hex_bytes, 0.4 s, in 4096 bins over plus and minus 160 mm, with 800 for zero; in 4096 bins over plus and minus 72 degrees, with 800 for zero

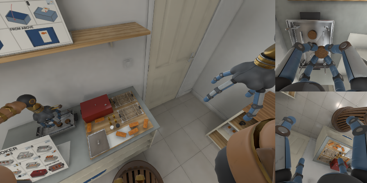R 436 377 300, 0 100 0, -99 0 -12, 195, tips 0 -110 179, 109 0 179, 0 109 179, -109 0 179. L -669 777 361, 1 100 0, 95 -1 -31, 36, tips 0 29 178, 28 0 178, 0 -26 178, -27 0 178. Base. Camera 906, 0 75 66, 100 0 0

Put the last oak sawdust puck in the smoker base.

7FF8047FF8008008000008008008008008008008008008008008008006623E0920800800800E4B800800800800800800800800800800800800800800800
